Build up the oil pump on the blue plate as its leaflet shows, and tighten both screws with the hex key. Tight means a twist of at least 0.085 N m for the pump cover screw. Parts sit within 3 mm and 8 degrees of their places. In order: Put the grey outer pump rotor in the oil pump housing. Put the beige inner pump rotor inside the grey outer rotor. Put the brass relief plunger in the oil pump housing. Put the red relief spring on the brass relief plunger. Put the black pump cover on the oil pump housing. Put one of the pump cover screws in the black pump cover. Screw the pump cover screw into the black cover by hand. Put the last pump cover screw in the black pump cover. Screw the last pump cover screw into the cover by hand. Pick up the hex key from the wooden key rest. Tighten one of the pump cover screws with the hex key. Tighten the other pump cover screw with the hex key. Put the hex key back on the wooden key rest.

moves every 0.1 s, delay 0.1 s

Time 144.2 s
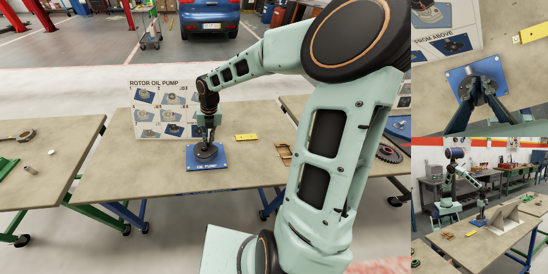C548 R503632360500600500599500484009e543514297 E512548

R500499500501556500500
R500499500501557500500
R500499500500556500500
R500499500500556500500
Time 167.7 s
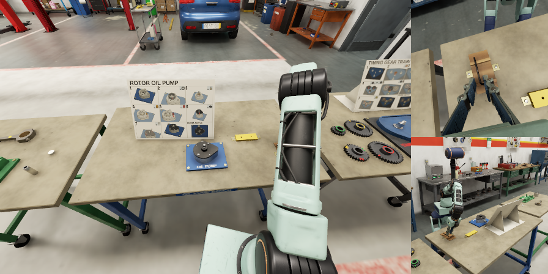C548 R604637367504590456400500491022e556547326 E512548

hold
hold
R500504500
R500508498501499500500
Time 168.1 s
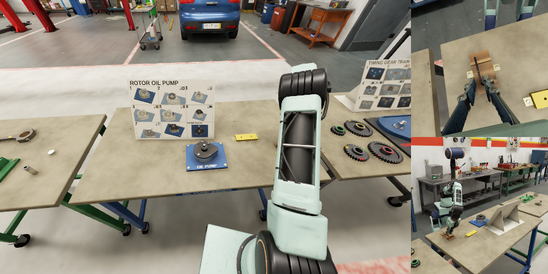C548 R604637366504590456400500491022e556547326 E512548

R499512497
R499513496e496503503
R500513496
R501510497
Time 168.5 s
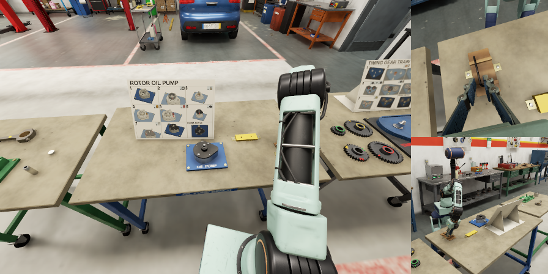C548 R604641365505590457400500490022e555548327 E512548

R500505499
hold
R499502500
hold
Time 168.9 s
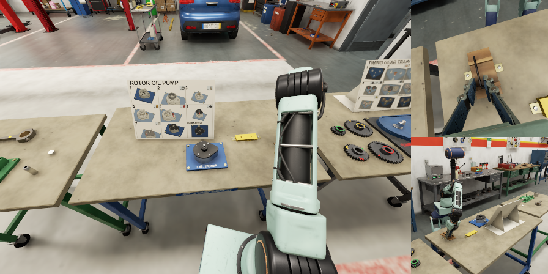C548 R604643364505590457400501490022e554548327 E512548

R500501500500500501478
hold
hold
hold
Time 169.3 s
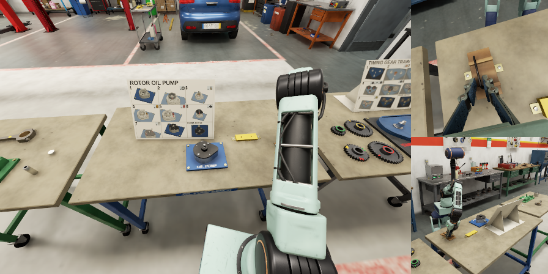C548 R604644364504590457400500490010e554548327 E512548

R499500501
hold
hold
hold
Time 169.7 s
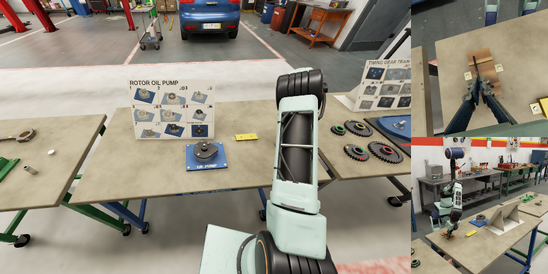C548 R604644364504590457400500490005e554548327 E512548

R499495501
R497488501500499500500
R487481500502496500500
R474477500505492501500
R461476500513480503500
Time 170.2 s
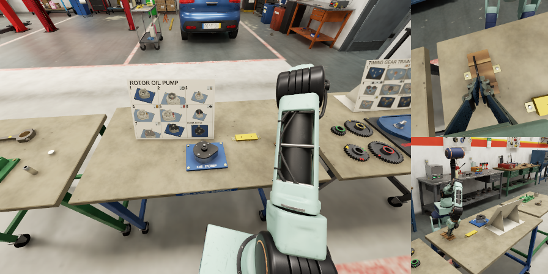C548 R601640364505591458401500488005e552544325 E512548

R453478501520468506500
R448479501523461511500
R448480501522458515500
R448481501520458519500
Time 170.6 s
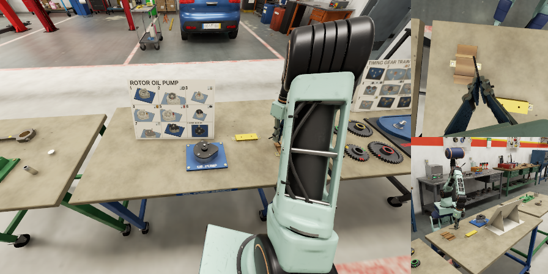C548 R580629365506599491419500441005e543515298 E512548

R447481500517458523500
R447482500513458526500
R447483500509459527500
R447483500505458528500
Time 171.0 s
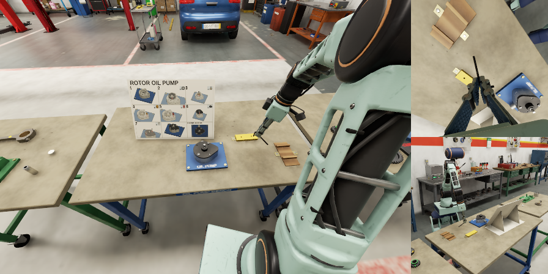C548 R560622365478597509462500407005e548510288 E512548

R446483500501458530500e521523535
R447484499496458530500e519534549
R447485498492458529500
R449486498487458527500
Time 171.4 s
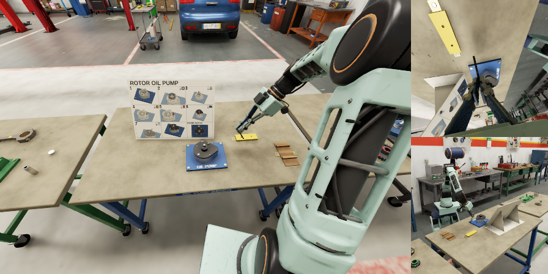C548 R533615365440577479532499405005e557523306 E512548

R452487498485460524500
R468493499488474515500
R484497498493488507500
R493499498496495504500
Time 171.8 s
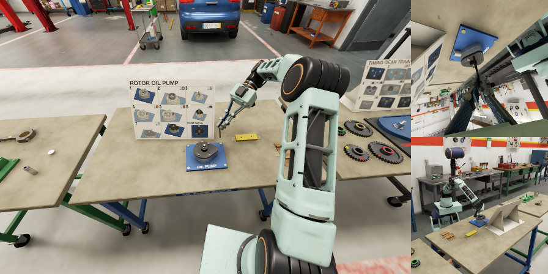C548 R516610364441554440571500430005e555542322 E512548

R493500500497496503500
R492500501497495502500
R493500500498495502500
R491503497496495501500e503516507
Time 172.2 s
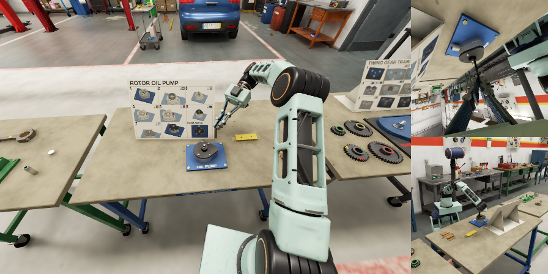C548 R512610364444548433577500436005e552549328 E512548

R490505495495494501500e518525509
R492501499497495502500e529532508
R496496504500498503500e529530505
R495498504e515519503
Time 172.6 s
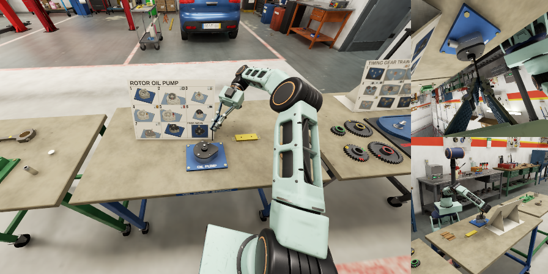C548 R509611363449544426582498442005e559558330 E512548

R493503501500500501500e503509503
R494504500
hold
hold
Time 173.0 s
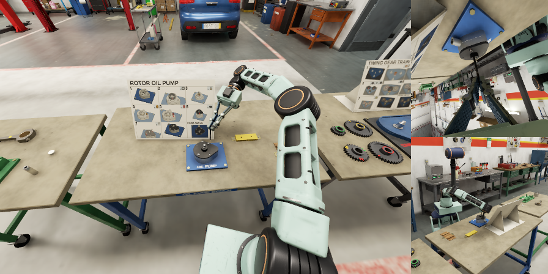C548 R506612364448543426582500443005e562563331 E512548

R497504498501500500500
R495508497501499500500
R496509498
R498509500
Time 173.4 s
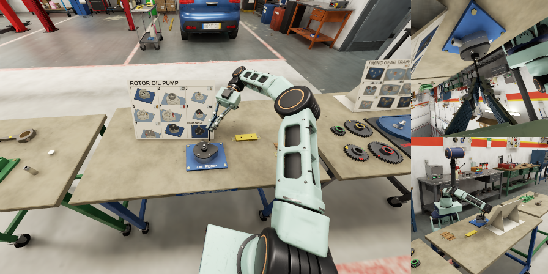C548 R505613363449544426582500443005e562563332 E512548

R500508500
R501506499
R500504499501502500500
R500502499500504500500
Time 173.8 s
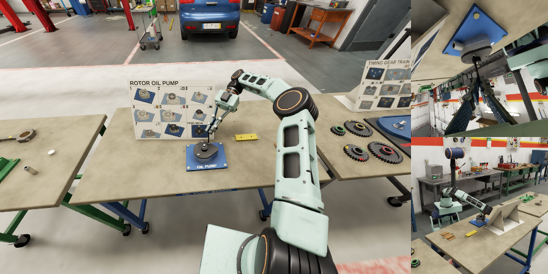C548 R505617363449544426582500443005e563564331 E512548

R499502499500504500500
R499503499500504500500
R500503499500504500500
R501502500500504500500
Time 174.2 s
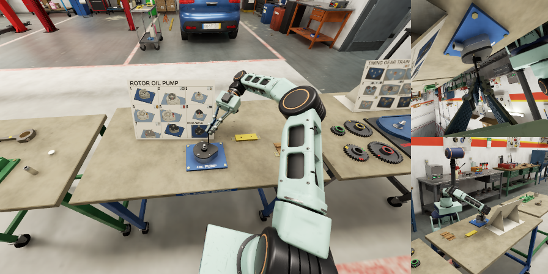C548 R505617363444544430579501438005e567562330 E512548

hold
R500500500
hold
hold
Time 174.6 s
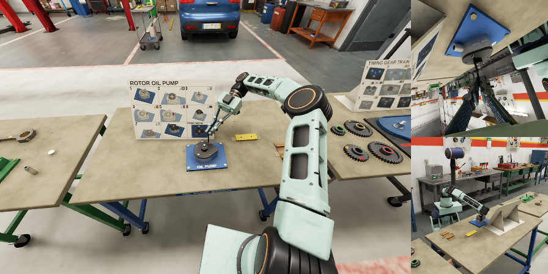C548 R505618362442544431577501436005e568561329 E512548

R501500500500508500500
R501500499500516500500
R502500498501520500500
R501500498500520500500
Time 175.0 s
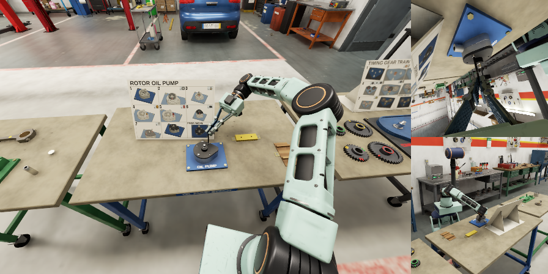C548 R505618362435544438569501428005e573557325 E512548

R500501499500520500500
R500501499500519500500
R500501498500519499500
R500501498500519499500
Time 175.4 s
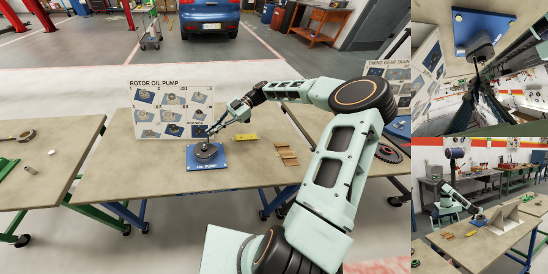C548 R505618362419544461544501410005e584547313 E512548

R500501498500519500500
R500501499500519500500
R499501499500519500500
R499501499500519500500
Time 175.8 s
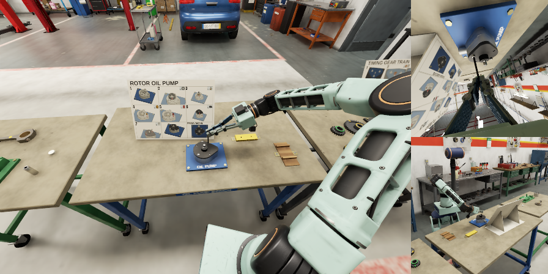C548 R506617361411544486516501401005e590538300 E512548

R499501499500520500500
R499501499500519500500
R499501499500519500500
R499501499499519500500
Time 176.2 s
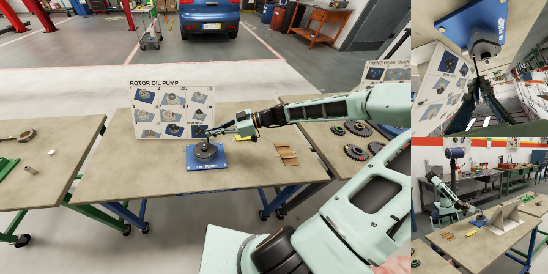C548 R506617360411544513486502401004e594532287 E512548

R499501499500519500500
R499501499500519500500
R499501500500518501500e526519478
R499501501500516501500
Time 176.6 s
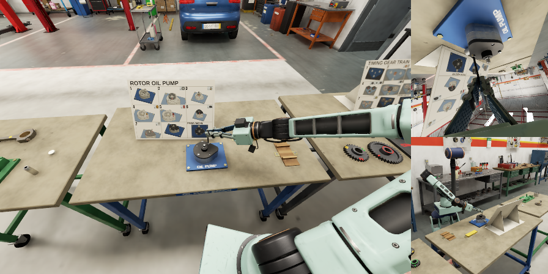C548 R505617359419544538458502409005e601532275 E512548

R500500501499512500500
hold
R501500501
hold
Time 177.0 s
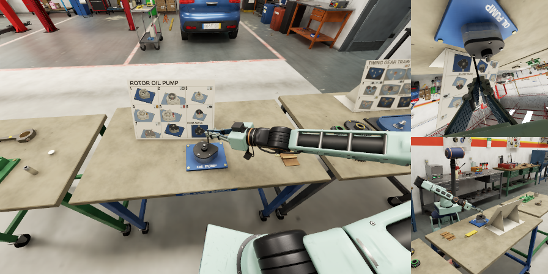C548 R505617358426544551444501417005e613544269 E512548

R500500501500501500500
hold
hold
hold
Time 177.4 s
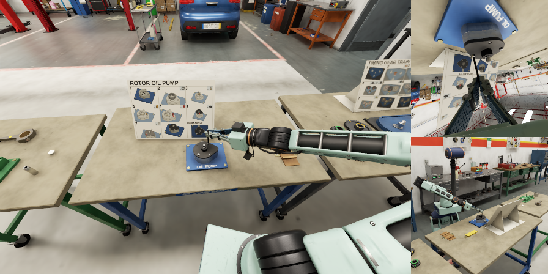C548 R505617358426544551444501417005e614546269 E512548

R500501500500504500500
R500501500500508499500
R501501500500510500500
R501501500500509501500
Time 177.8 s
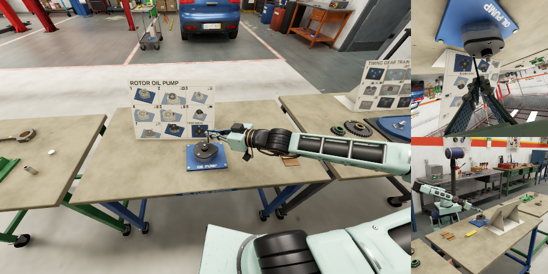C548 R505618358429544555439502421005e621561268 E512548

R501500501500507501500
hold
hold
hold
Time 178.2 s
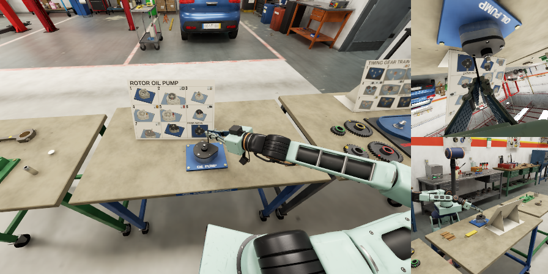C548 R505618358434544561432501426005e625577269 E512548

R500501500500495499500
R499502499500489499500e485438498
R498503500499489500500
R497504500499492499500e453408512
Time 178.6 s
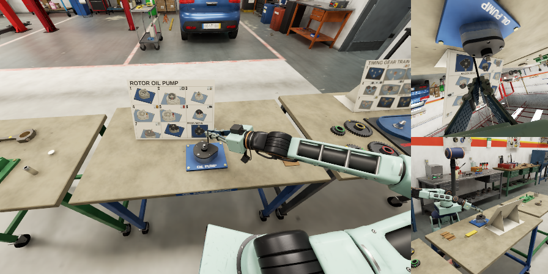C548 R505618358428543554441501420005e619556268 E512548

R499502501499494498500e440411514
R500500502499494498500e448436512
R500500501499494498500
R500501500499495499500
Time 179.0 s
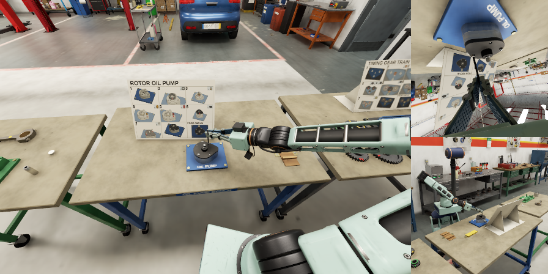C548 R506617359423543547449501414004e600530273 E512548

R500501500500497499500
R500501500500499499500
hold
hold
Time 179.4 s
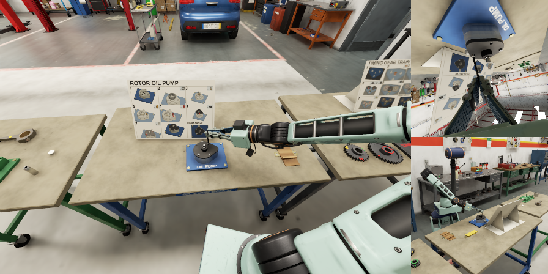C548 R505617359421544544452501412004e598528274 E512548

R500497499
R500492500500498500500
R499489501500488501500
R499491502500475501500
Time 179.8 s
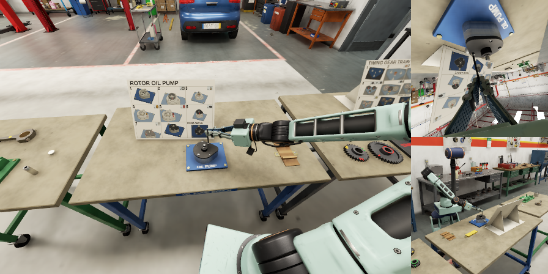C548 R505615359420543541455501411004e597527274 E512548

R499494503500465502500
R501496502499458502500
R503498503499456502500
R503500504499457502500
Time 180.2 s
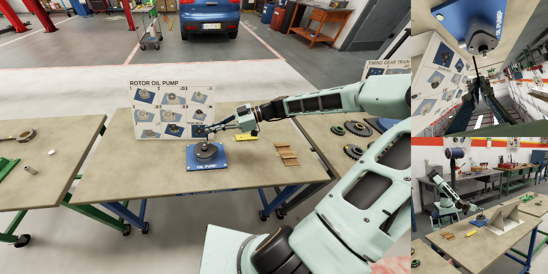C548 R505612360409541494507501400004e590530291 E512548

R503501504499461501500
R502502504498467501500
R501503502498477501500
R500504501499486501500
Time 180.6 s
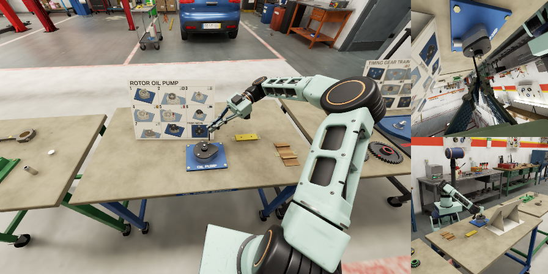C548 R506612362424539448556499417004e581550317 E512548

R500502500500494501500
hold
hold
hold
R499503501500499502500
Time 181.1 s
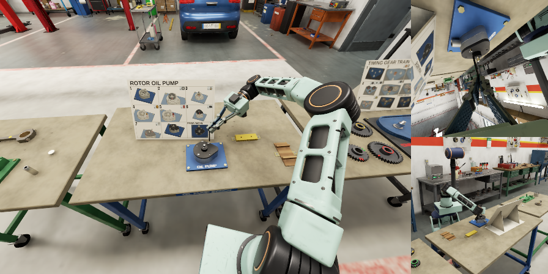C548 R506613362428538441563499423004e576556323 E512548

R498506502499499503500
R498508502
R500507501500500501500
R500506500
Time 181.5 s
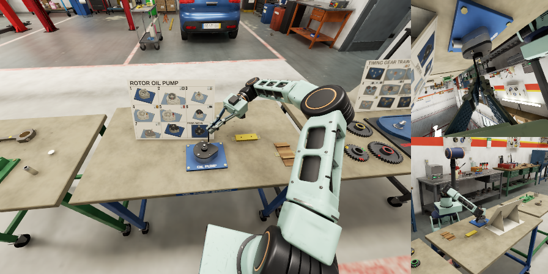C548 R506615363428535440564500423004e576559324 E512548

R500506500500501500500
R500504499500502500500
R500502499500503500500
R499501499500504500500
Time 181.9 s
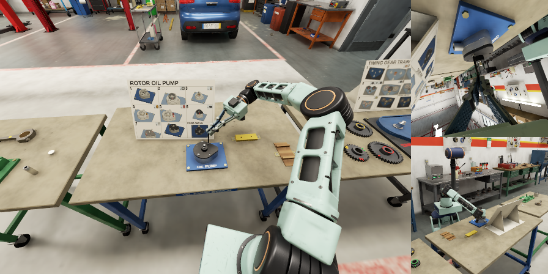C548 R506618362427535442563501422004e578559324 E512548

R499501499500505500500
R499501499500504500500
R500501500500503500500
hold
